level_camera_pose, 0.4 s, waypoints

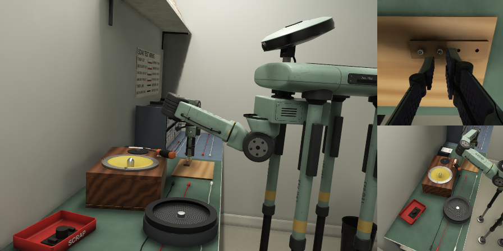R 32 396 1620, 0 100 -1, 12 1 99, 16. Base. Camera 462, 1 15 99, 100 -7 0
R508599655500600499512501599016 B500500500

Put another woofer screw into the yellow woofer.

R508605655500600500512500599016
